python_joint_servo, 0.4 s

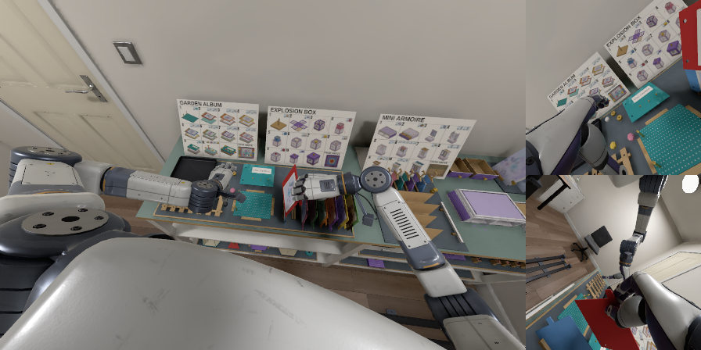R joints 29 27 -42 104 94 -72 -83, 419 14 251, 11 50 -86, -51 77 38, 0, tips 17 42 124, 21 56 126, 5 53 125, -12 48 121, -27 51 109. L joints 41 69 -90 132 -7 -72 102, 413 278 172, 20 4 -98, -96 -21 -20, 96, tips 15 29 113, 21 -122 113, 4 -123 115, -13 -124 111, -29 -119 90. Torso joints 821. Base. Head 21 55. Camera 118 26 772, 54 20 -82, 36 -93 0
right.servo_j([0.509, 0.479, -0.727, 1.807, 1.643, -1.248, -1.449])
right.gripper.move(0.000)
right.move_thumb(0.017, 0.042, 0.124)
right.move_index(0.021, 0.056, 0.126)
right.move_middle(0.005, 0.053, 0.125)
right.move_ring(-0.012, 0.048, 0.121)
right.move_little(-0.027, 0.051, 0.109)
left.servo_j([0.721, 1.213, -1.567, 2.298, -0.116, -1.249, 1.774])
left.gripper.move(0.096)
left.move_thumb(0.015, 0.029, 0.113)
left.move_index(0.021, -0.122, 0.113)
left.move_middle(0.004, -0.123, 0.115)
left.move_ring(-0.013, -0.124, 0.111)
left.move_little(-0.029, -0.119, 0.090)
torso.move(0.821)
base.move(0.000, 0.000, 0.000)
head.move(0.364, 0.958)

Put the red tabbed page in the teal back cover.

right.servo_j([0.529, 0.335, -0.688, 1.429, 1.960, -1.496, -1.859])
right.move_thumb(0.020, 0.081, 0.100)
right.move_index(0.019, 0.029, 0.112)
right.move_middle(0.005, 0.039, 0.117)
right.move_ring(-0.012, 0.047, 0.120)
right.move_little(-0.028, 0.051, 0.109)
left.servo_j([0.654, 1.205, -1.619, 2.320, -0.501, -1.083, 1.740])
left.move_index(0.021, -0.122, 0.114)
left.move_little(-0.029, -0.120, 0.089)
head.move(0.363, 0.958)
